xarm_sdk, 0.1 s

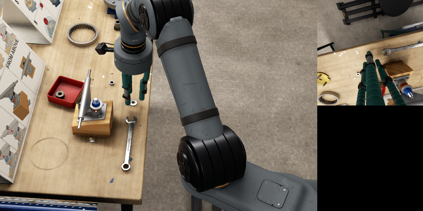R 373 -462 38, 0 -1 -100, -48 88 -1, 34. Camera 317 417 1076, -1 -63 -77, -100 -4 5
arm.set_servo_cartesian([373.0, -461.8, 37.9, -179.6, -0.3, -151.3])
arm.set_gripper_position(228)

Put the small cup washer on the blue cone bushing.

arm.set_servo_cartesian([372.1, -462.4, 24.4, -180.2, 0.0, -150.8])
